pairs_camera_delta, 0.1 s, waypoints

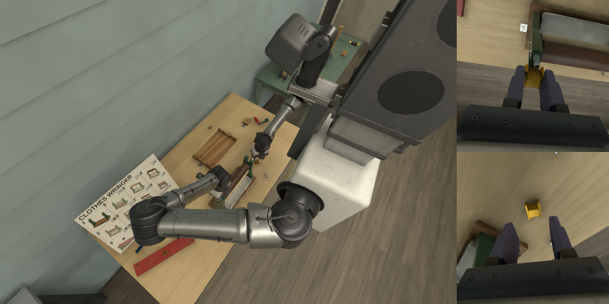R 176 31 1320, -4 52 85, 97 -17 15, 46. L -39 192 1018, -3 53 84, 59 -67 45, 25. Base. Camera 1203, 4 -53 -85

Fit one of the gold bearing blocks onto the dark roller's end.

R: position x=+0 y=+0 z=+0 | L: position x=-1 y=-1 z=+4 rotation rx=+0.0 ry=-0.5 rz=-0.6 grip=-24 | base forward=+0 left=+0 turn_left=+0.0
